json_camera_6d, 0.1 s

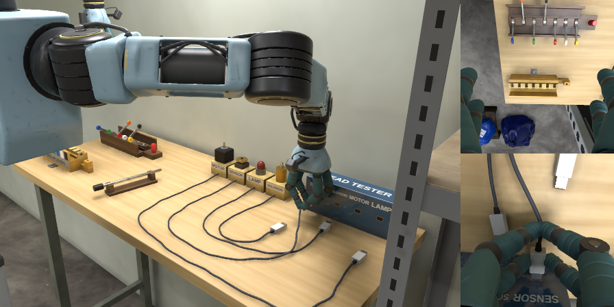R 175 107 940, 1 93 36, -78 -22 58, 0, tips 19 -2 131, 19 8 132, -19 13 130, -19 -13 130. L -398 -301 1270, 0 93 36, 75 24 -61, 112, tips 19 66 131, 19 -66 131, -19 -66 131, -19 66 131. Base. Camera 496, 0 -93 -37
{"right": {"position": [0.175, 0.107, 0.940], "rotation": [-0.624, 0.282, -0.729, -0.782, -0.217, 0.585], "gripper": 0.000, "thumb": [0.019, -0.002, 0.131], "index": [0.019, 0.008, 0.132], "middle": [-0.019, 0.013, 0.130], "ring": [-0.019, -0.013, 0.130]}, "left": {"position": [-0.398, -0.301, 1.270], "rotation": [0.657, -0.272, 0.703, 0.754, 0.240, -0.612], "gripper": 0.112, "thumb": [0.019, 0.066, 0.131], "index": [0.019, -0.066, 0.131], "middle": [-0.019, -0.066, 0.131], "ring": [-0.019, 0.066, 0.131]}, "base": [0.000, 0.000, 0.000]}

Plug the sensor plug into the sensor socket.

{"right": {"position": [0.181, 0.104, 0.947], "rotation": [-0.623, 0.285, -0.728, -0.782, -0.216, 0.585], "gripper": 0.000, "thumb": [0.018, 0.030, 0.105], "index": [0.019, -0.038, 0.087], "middle": [-0.019, -0.032, 0.093], "ring": [-0.019, 0.031, 0.093]}, "left": {"position": [-0.399, -0.301, 1.269], "rotation": [0.657, -0.273, 0.703, 0.754, 0.240, -0.612], "gripper": 0.112, "thumb": [0.019, 0.066, 0.131], "index": [0.019, -0.066, 0.131], "middle": [-0.019, -0.066, 0.131], "ring": [-0.019, 0.066, 0.131]}, "base": [0.000, 0.000, 0.000]}
